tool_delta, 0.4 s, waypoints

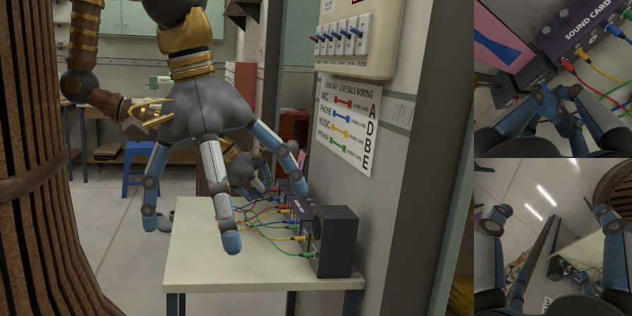R -8 200 488, 25 97 3, -10 0 100, 195, tips 0 -110 179, 109 0 179, 0 109 179, -109 0 179. L 125 426 1084, 67 74 -4, 10 -14 -99, 0, tips 0 -2 170, -27 0 110, -1 -21 176, 15 0 140. Base. Camera 1248, 1 26 96, 100 -4 0

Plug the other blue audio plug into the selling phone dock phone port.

R500500500t500500500i500500500m500500500r500500500 L513502509500501500499t500486488i501500503m501519490r507500488 B500500500
